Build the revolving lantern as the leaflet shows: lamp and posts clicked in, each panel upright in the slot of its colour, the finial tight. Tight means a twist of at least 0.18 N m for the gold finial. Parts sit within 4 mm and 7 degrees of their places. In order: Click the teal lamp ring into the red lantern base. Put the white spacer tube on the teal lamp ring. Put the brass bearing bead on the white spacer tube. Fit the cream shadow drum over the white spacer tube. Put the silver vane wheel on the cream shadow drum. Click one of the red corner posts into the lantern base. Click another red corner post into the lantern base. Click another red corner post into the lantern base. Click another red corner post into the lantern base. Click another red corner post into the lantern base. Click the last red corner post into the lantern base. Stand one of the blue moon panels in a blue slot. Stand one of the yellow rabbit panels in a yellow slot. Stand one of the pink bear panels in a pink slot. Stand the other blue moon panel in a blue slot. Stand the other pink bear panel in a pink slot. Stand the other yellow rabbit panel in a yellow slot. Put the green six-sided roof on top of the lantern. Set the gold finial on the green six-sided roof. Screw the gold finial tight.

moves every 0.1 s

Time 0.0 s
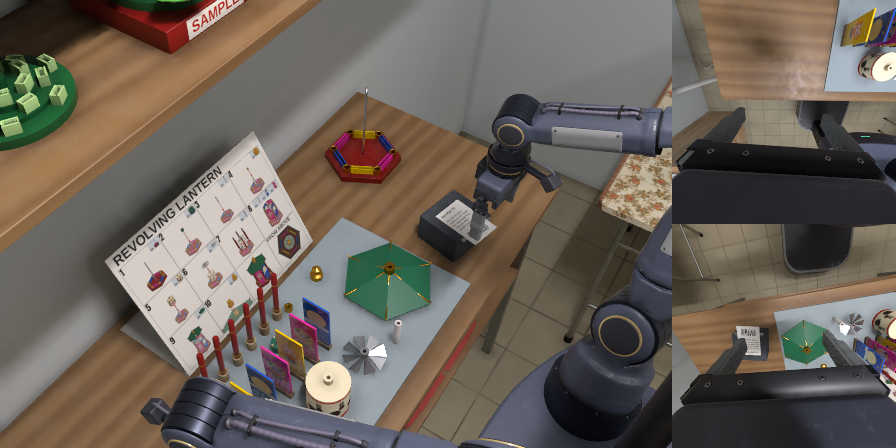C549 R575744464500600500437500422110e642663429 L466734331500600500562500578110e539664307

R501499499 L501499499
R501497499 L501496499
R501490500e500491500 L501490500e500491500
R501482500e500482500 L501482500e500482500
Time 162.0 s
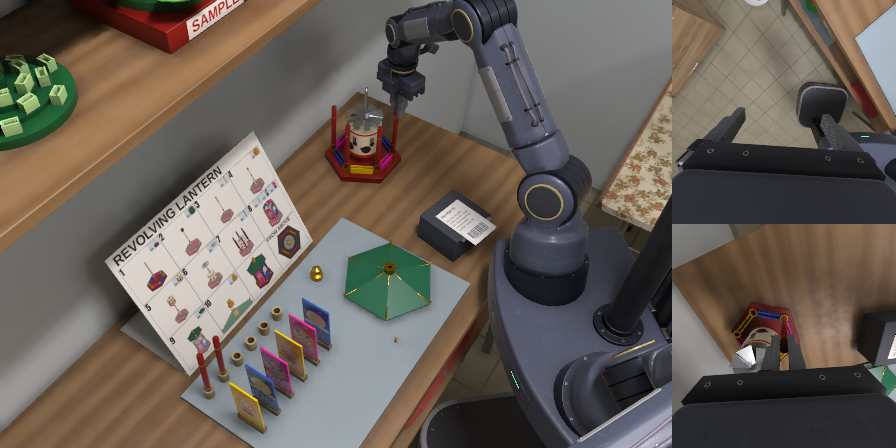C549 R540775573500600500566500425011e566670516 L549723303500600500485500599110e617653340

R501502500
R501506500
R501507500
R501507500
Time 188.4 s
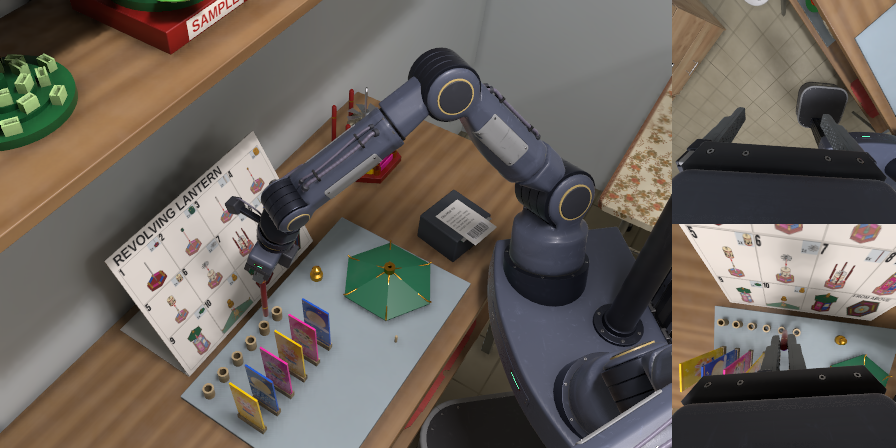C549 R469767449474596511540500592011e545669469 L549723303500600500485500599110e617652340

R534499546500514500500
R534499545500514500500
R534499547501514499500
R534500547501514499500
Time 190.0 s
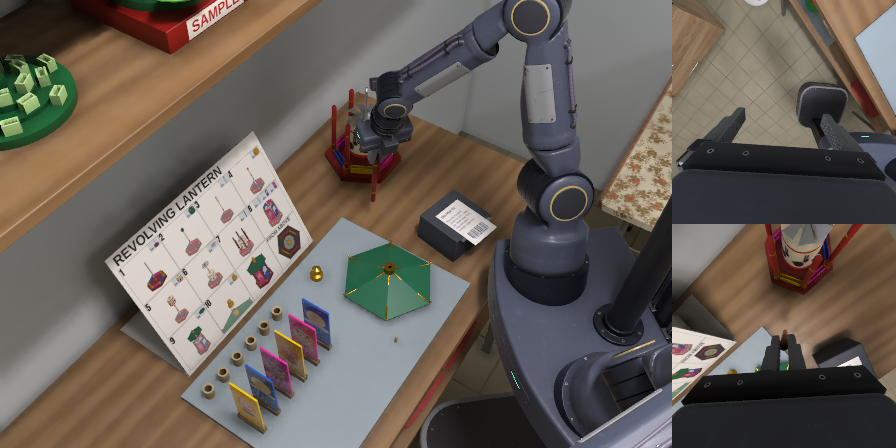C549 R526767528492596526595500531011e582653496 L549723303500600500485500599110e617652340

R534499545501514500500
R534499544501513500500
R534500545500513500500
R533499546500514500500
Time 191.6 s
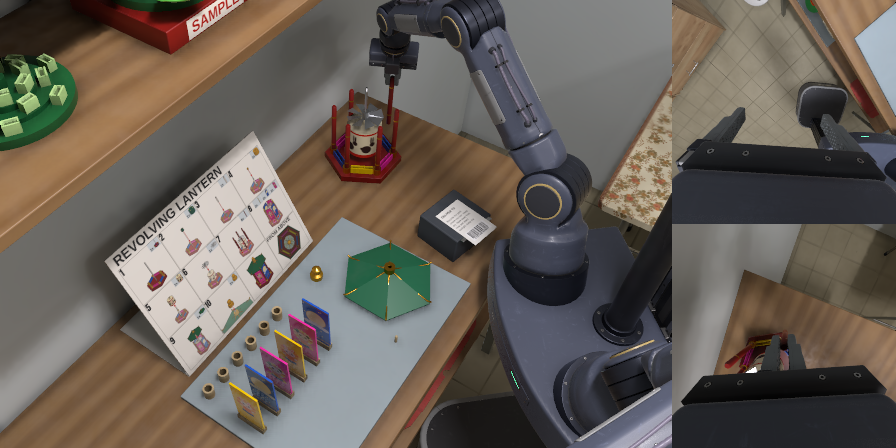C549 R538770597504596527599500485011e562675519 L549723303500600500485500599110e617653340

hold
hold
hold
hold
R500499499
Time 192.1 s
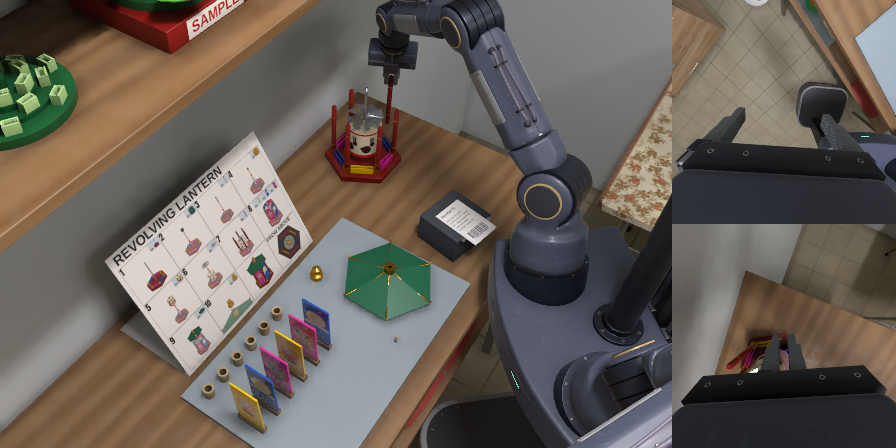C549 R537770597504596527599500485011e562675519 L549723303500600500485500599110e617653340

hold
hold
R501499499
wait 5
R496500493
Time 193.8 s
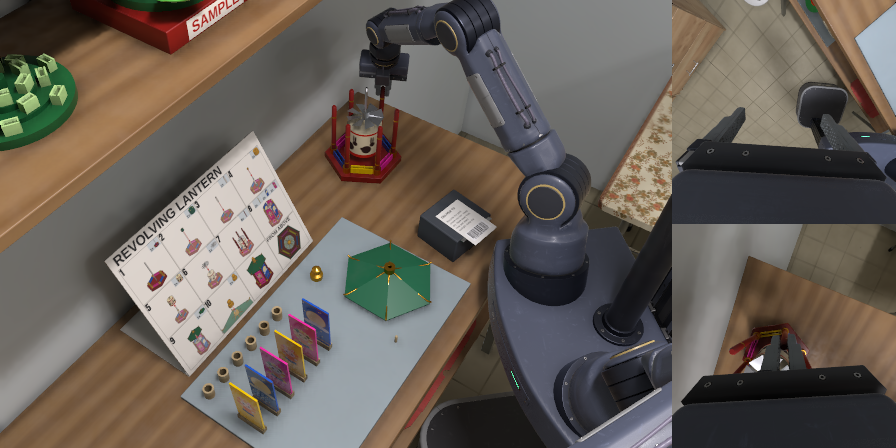C549 R532774591504596527599500485011e559675516 L549723303500600500485500599110e617653340

hold
hold
hold
R501502499
R501505499
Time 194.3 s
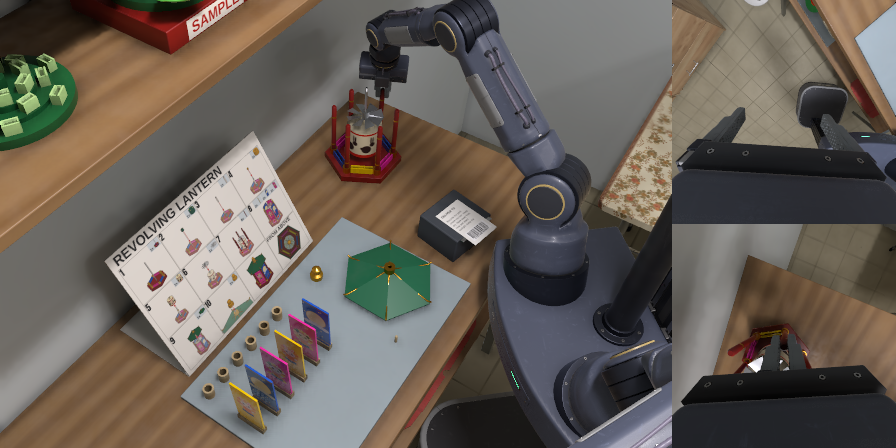C549 R532775591504596527599500485011e559675516 L549723303500600500485500599110e617653340

R501507499
R501507500
R501507500
R501510500
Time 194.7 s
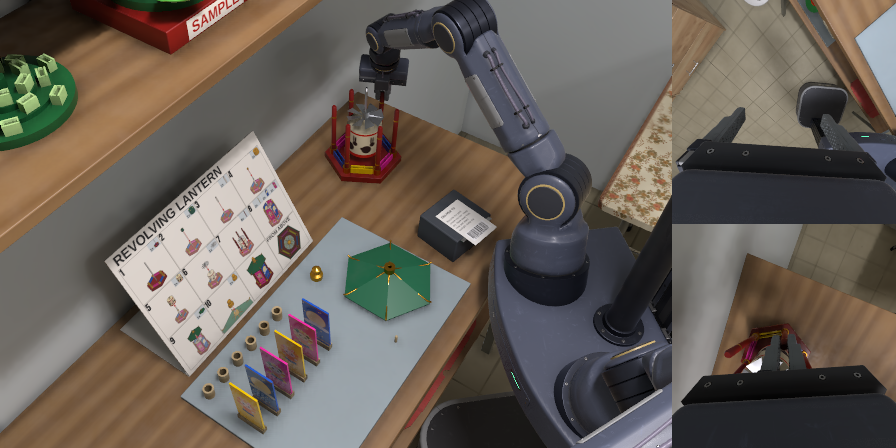C549 R532777591504596527599500485011e559676517 L549723303500600500485500599110e617652340

hold
hold
R501510499
hold
R501509500
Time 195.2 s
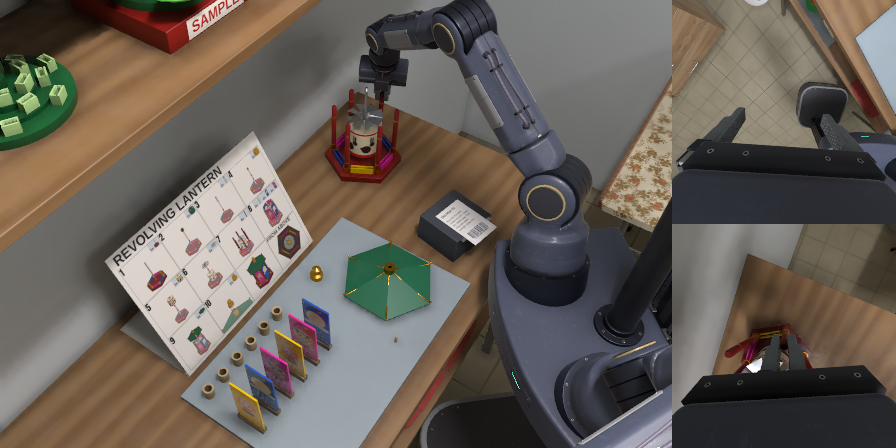C549 R532777591504596528599500485011e558677517 L549723303500600500485500599110e617653340

R501506500
R502503500
R502499499
R501497499
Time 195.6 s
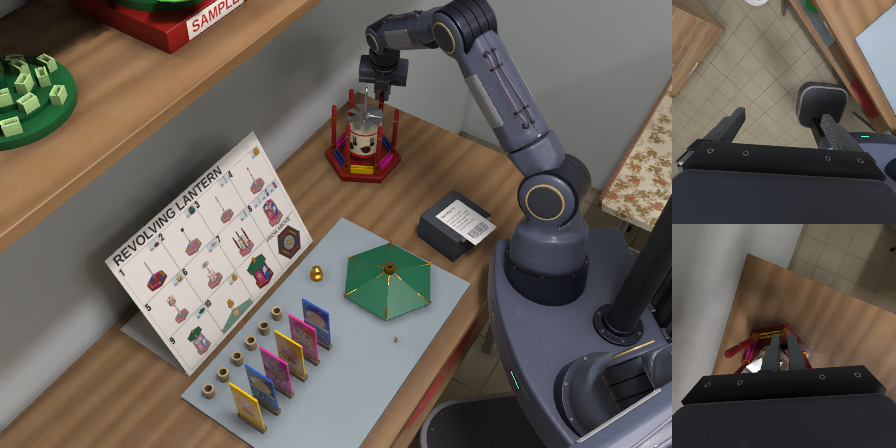C549 R532777591504596528599500485011e559676517 L549723303500600500485500599110e617653340

R501496500
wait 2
R501497499
R501498499500501500511
hold
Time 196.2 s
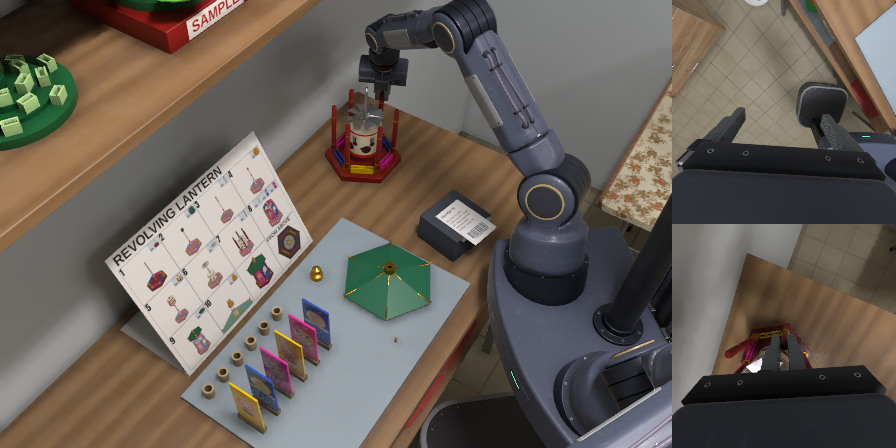C549 R532777591504596527599500485011e559676517 L549723303500600500485500599110e617653340

hold
hold
hold
hold
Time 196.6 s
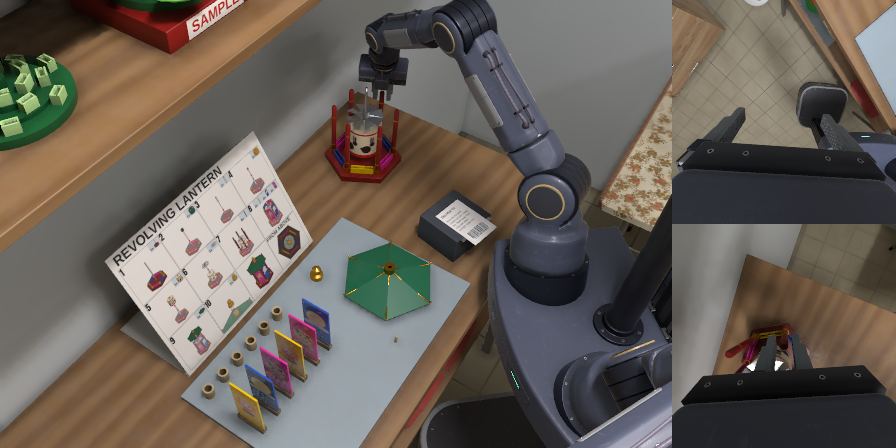C549 R532776591504596527599500485022e559676517 L549723303500600500485500599110e617653340

hold
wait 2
R502486500
R501473496500501500500
R500476478499507501500e503483481
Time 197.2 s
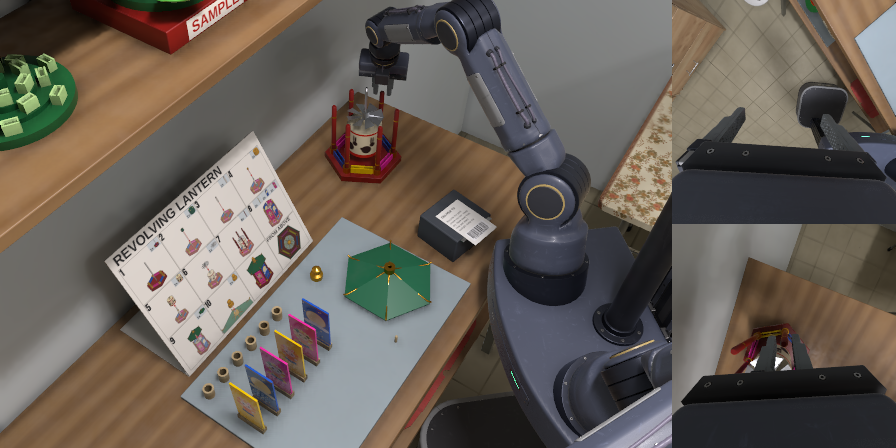C549 R532771590504596527599500484022e560673515 L549723303500600500485500599110e617653340

R500489458498515501500
R498494449497518500500
R498495448497519500497
R497496448498519501500
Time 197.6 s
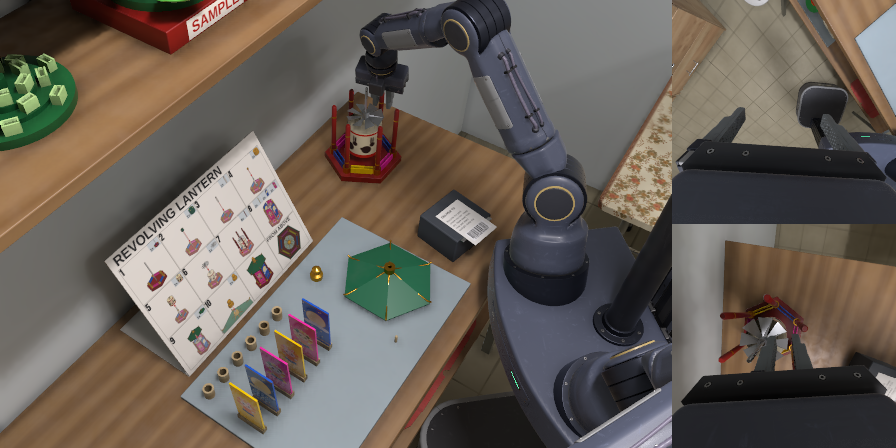C549 R531767570509597522592500460022e561666503 L549723303500600500485500599110e617652340

R496498448498518501500
R495498447497518501500
R494499448497519501500
R494499449497519501500e501492478
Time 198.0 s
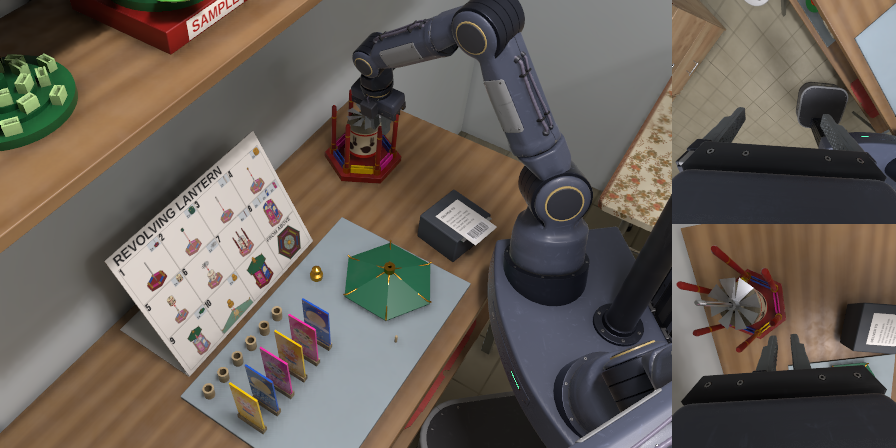C549 R528766547513598516577500436019e564660494 L549723303500600500485500599110e617652340

R493500449498518502500
R491501448498518502500
R491501450498519502500
R491501449498519502500
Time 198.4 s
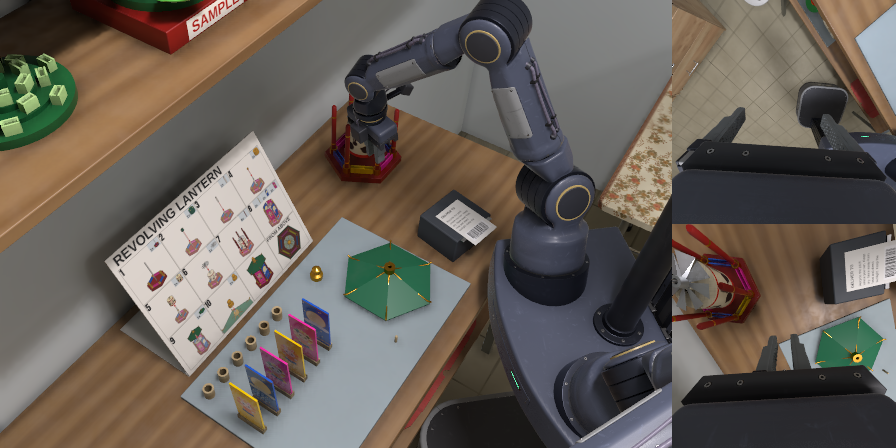C549 R525767525513599510557501418019e564657485 L549723303500600500485500599110e617652340

R491501449498518502500
R491501448498519502500e499497476
R491501448498519502500e499498474
R491501449499518503500e500499475
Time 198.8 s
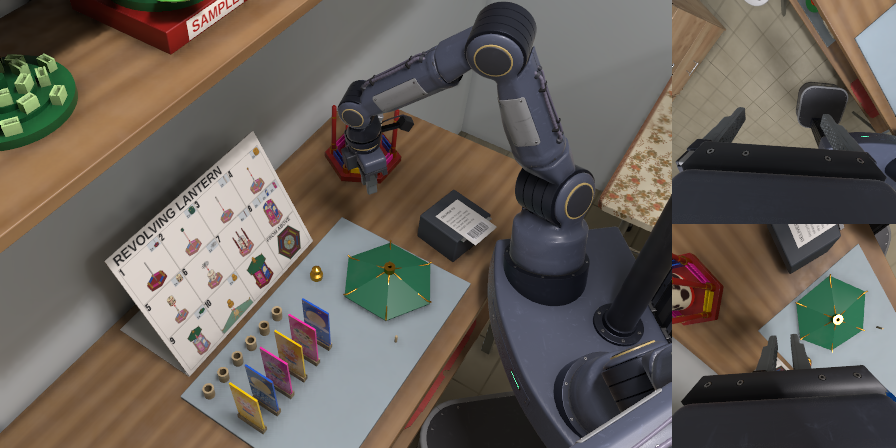C549 R520767503512599504531500405019e565656475 L549723303500600500485500599110e617652340

R491501449499518503500e501499475
R490501450499519503500e500501474
R490501451499519503500e499502473
R488502451499518502500e499504471
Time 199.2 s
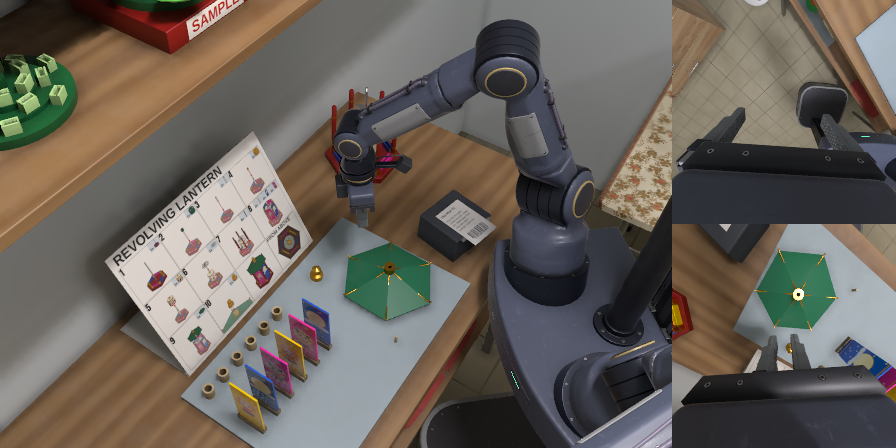C549 R516768480509600501504501400019e565656463 L549723303500600500485500599110e617652340

R486502452499518502500e497506469
R484503453500518503500
R482503454500518503500
R480504456500519503500
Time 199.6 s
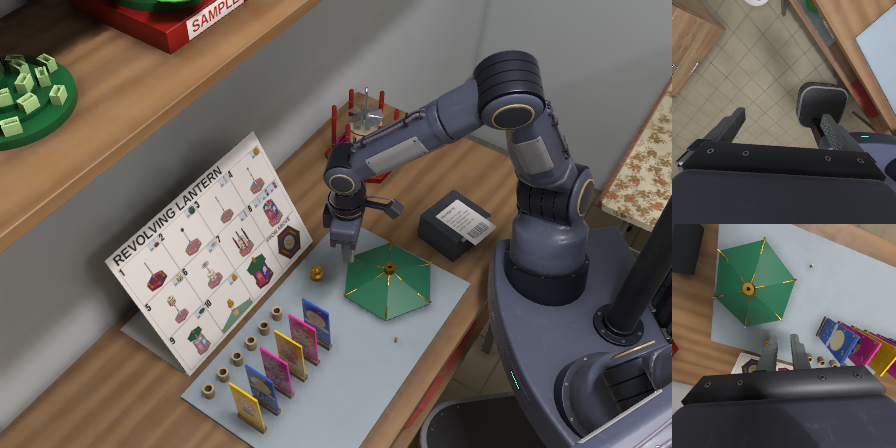C549 R509770459505600499476501403019e564659448 L549723303500600500485500599110e617652340

R477505458500519503500
R475506460500518503500
R474506463501517502500
R479504472500513502500
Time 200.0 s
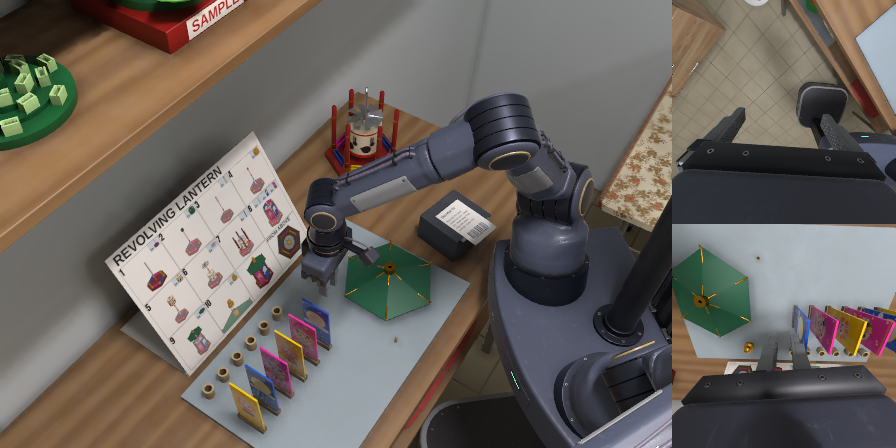C549 R498772441502600500451501413019e560668435 L549723303500600500485500599110e617652340

R485503482500509502500
R493501492
hold
hold
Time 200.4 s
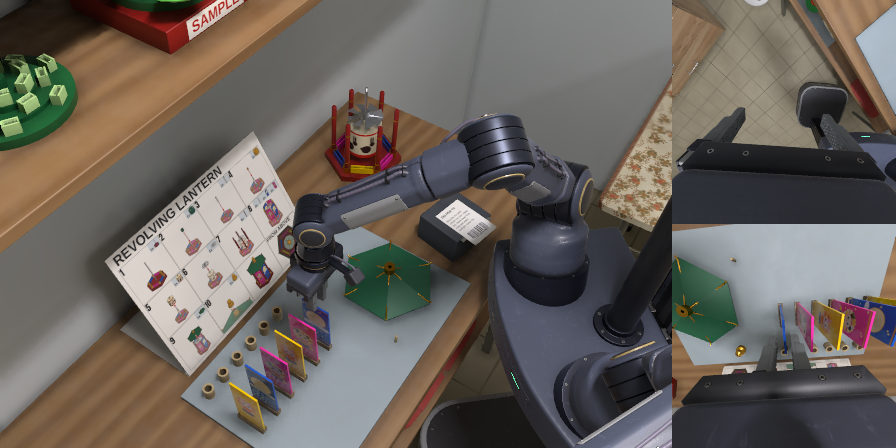C549 R494773436500600500444500417019e559671431 L549723303500600500485500599110e617652340

hold
R500500501
hold
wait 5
R501499503
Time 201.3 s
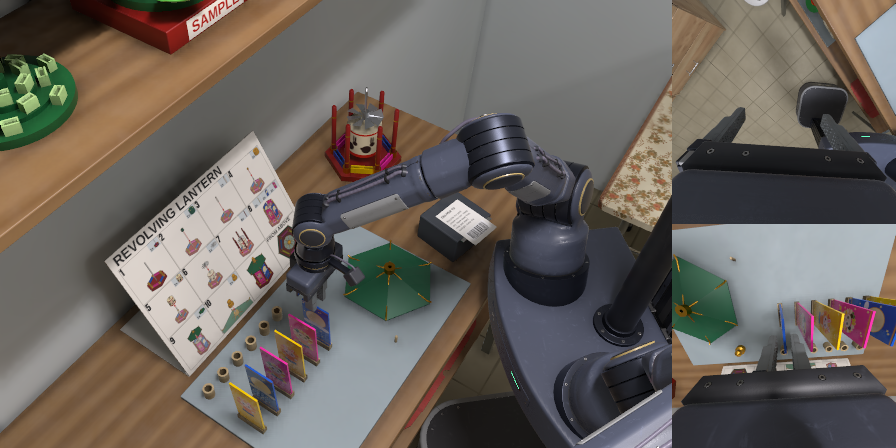C549 R493773436500600500444500417019e558671431 L549723303500600500485500599110e617652340

hold
R501500502
hold
hold
R501507501
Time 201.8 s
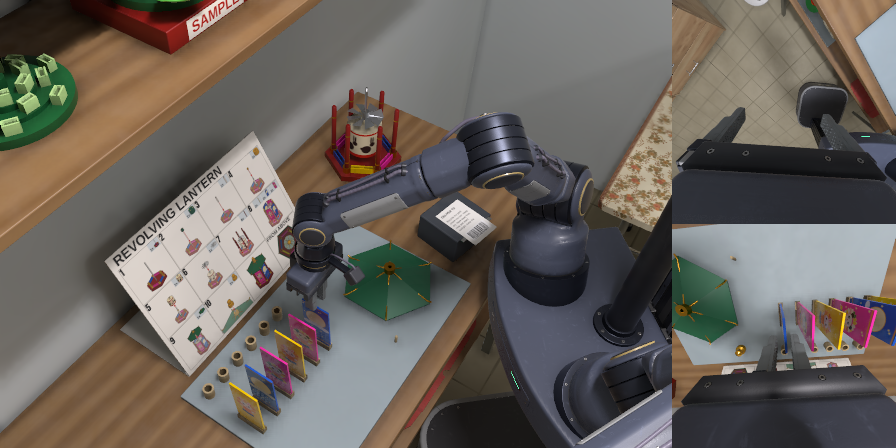C549 R493773437500600500444500417019e558671431 L549723303500600500485500599110e617652340

R501514500e494509494
R501517500500499500500
R502515500
R503508503
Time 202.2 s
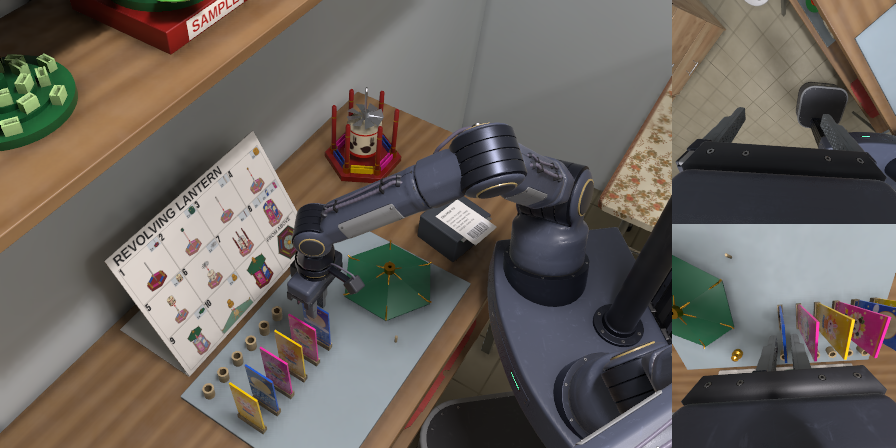C549 R493779436500600500445500417019e556674429 L549723303500600500485500599110e617653340

R504502505
R503499504
R502499502
hold
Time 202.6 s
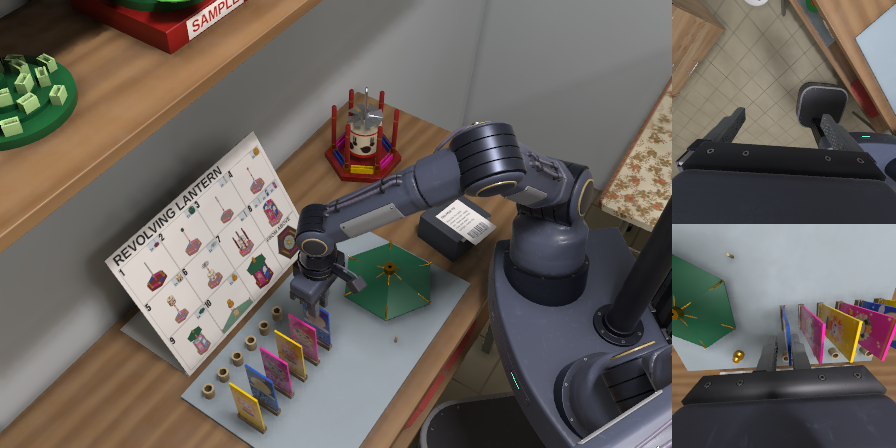C549 R494781437500600500445500417019e556674430 L549723303500600500485500599110e617653340

R501500501500500500482
hold
hold
hold
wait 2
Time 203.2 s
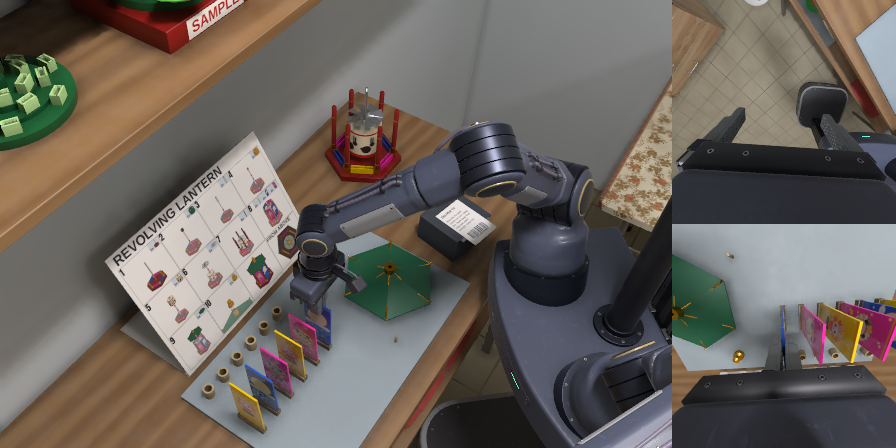C549 R495781437500600500445500417003e556674430 L549723303500600500485500599110e617653340

hold
hold
R500484501
R501469504
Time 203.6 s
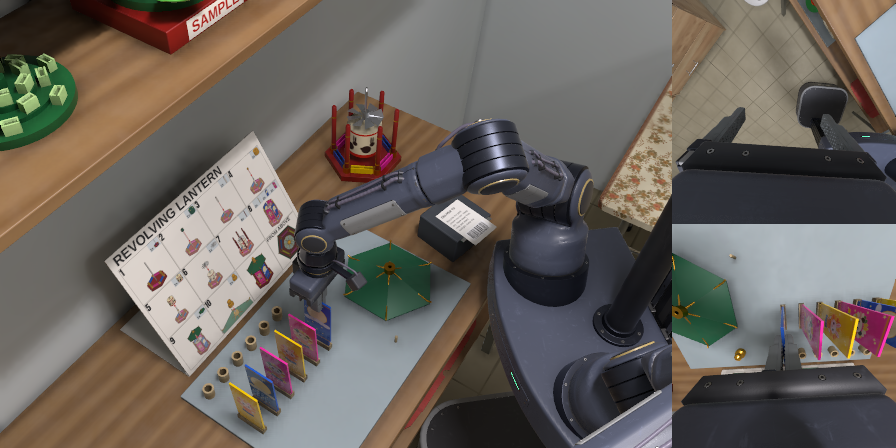C549 R494776438500600500445500417003e557673430 L549723303500600500485500599110e617653340

R503471522499502500500
R505481542500506500500
R504490552500507500500e497491521
R503494555500507500500e494494522
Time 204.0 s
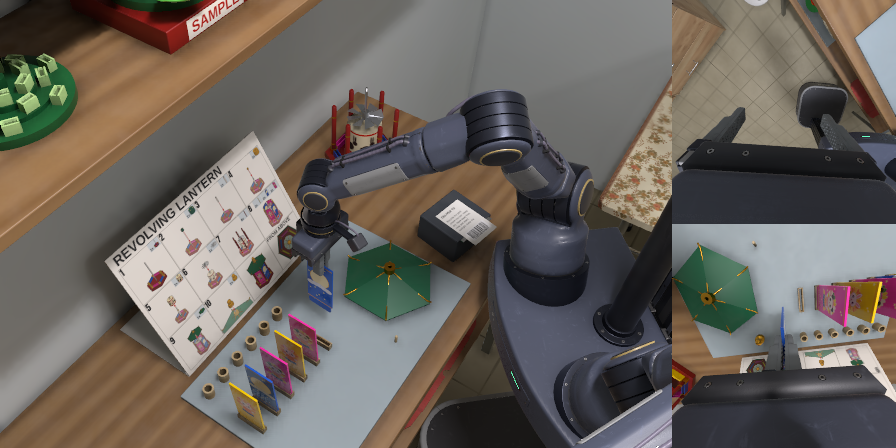C549 R496769455500600500438500421003e559666438 L549723303500600500485500599110e617653340

R503498556500507500500e491496524
R503499555500507500500e489497524
R503500555500506500500
R503500556500506500500
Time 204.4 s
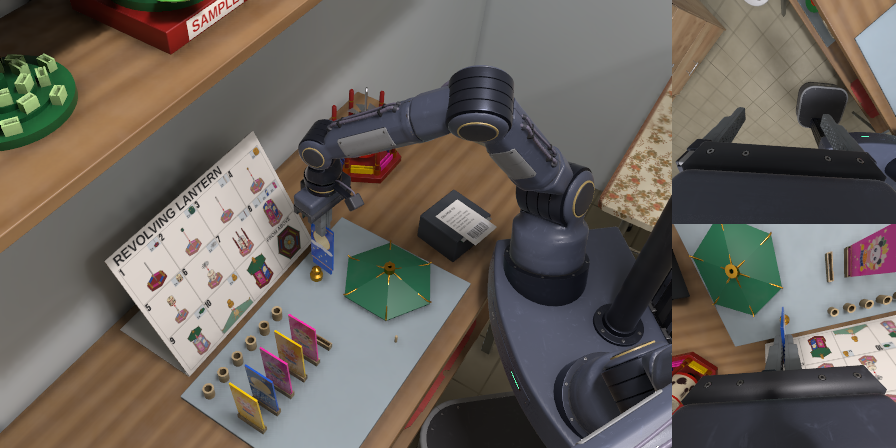C549 R497769479500600499431500428003e555665450 L549723303500600500485500599110e617652340

R503500554501506500500
R503500554501507500500
R503500555500507500500
R503500554500506500500e487508525
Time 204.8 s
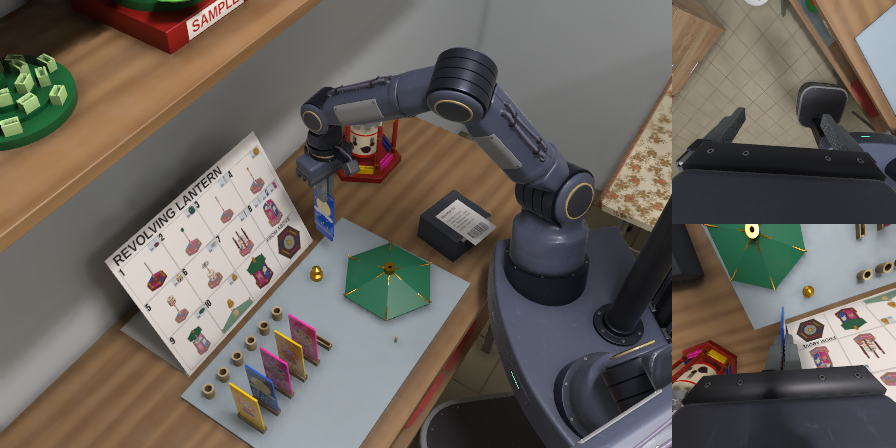C549 R497769502500600500424500435003e550666462 L549723303500600500485500599110e617652340

R504500555500506500500e487510525
R504501553500507501500
R504501553501507501500
R504500550501506500500
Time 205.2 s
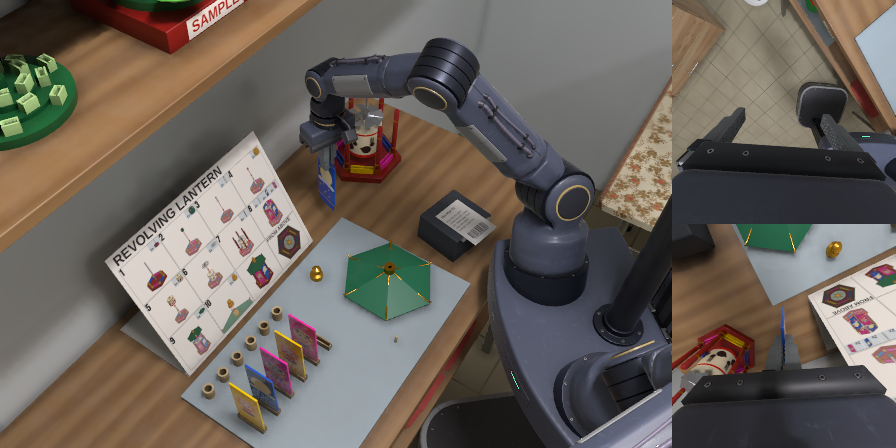C549 R499770526500600500418500443003e544670474 L549723303500600500485500599110e617653340

R504500542500505500500
R503501536500504501500
R504501540500505500500
R504501547500506500500e489519526
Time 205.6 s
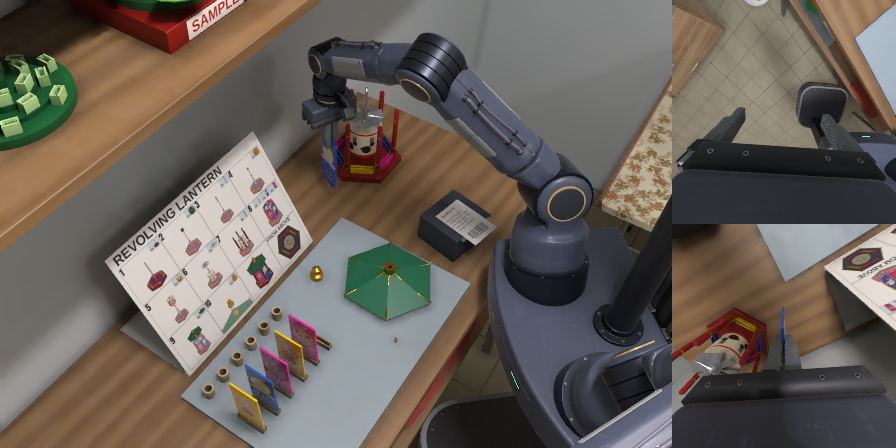C549 R500770543500600500414500449003e541675485 L549723303500600500485500599110e617653340

R503503552500506500500
R502505549501506501500
R501505538501505501500
R500504527500503500500
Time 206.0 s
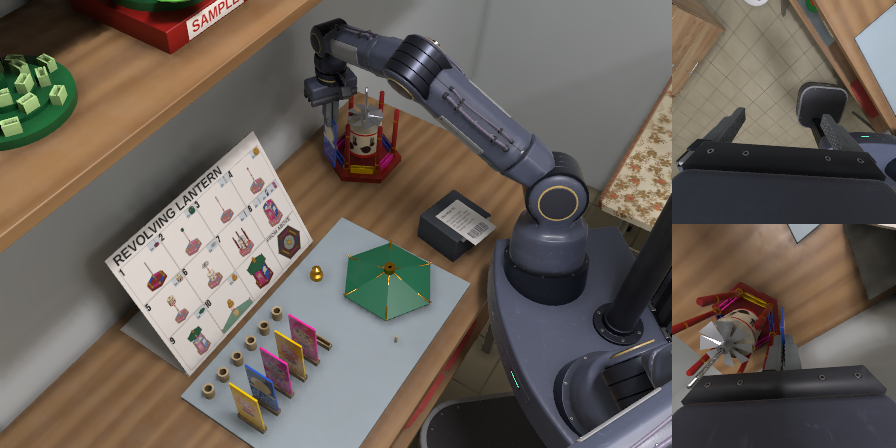C549 R500772562500600500410500456003e537685498 L549723303500600500485500599110e617652340

R500502514
hold
R501499499501500501500
hold
